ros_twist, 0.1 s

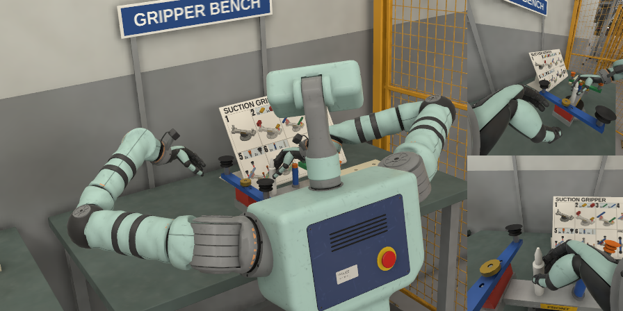R 568 -200 148, 19 67 -72, 96 -26 1, 13, tips 13 26 105, 18 52 106, 3 51 105. L 546 42 233, -37 -63 -68, -87 49 2, 42, tips 13 -12 104, 18 -66 105, 4 -67 105. Base. Camera -849 682 845, 83 -44 -36, -49 -87 -7

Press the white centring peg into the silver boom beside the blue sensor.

right_twist: {linear: {x: 0.002, y: 0.005, z: 0.006}, angular: {x: 0.00, y: 0.00, z: 0.00}}
right_gripper: {position: 0.000}
right_thumb: {thumb_x: 0.000, thumb_y: 0.000, thumb_z: 0.000}
right_index: {index_x: 0.000, index_y: 0.000, index_z: 0.000}
right_middle: {middle_x: 0.000, middle_y: 0.000, middle_z: 0.000}
left_twist: {linear: {x: 0.000, y: 0.000, z: 0.000}, angular: {x: 0.00, y: 0.00, z: 0.00}}
left_gripper: {position: 0.041}
left_thumb: {thumb_x: 0.000, thumb_y: 0.000, thumb_z: 0.000}
left_index: {index_x: 0.000, index_y: 0.000, index_z: 0.000}
left_middle: {middle_x: 0.000, middle_y: 0.000, middle_z: 0.000}
cmd_vel: {linear: {x: 0.000, y: 0.000}, angular: {z: 0.00}}
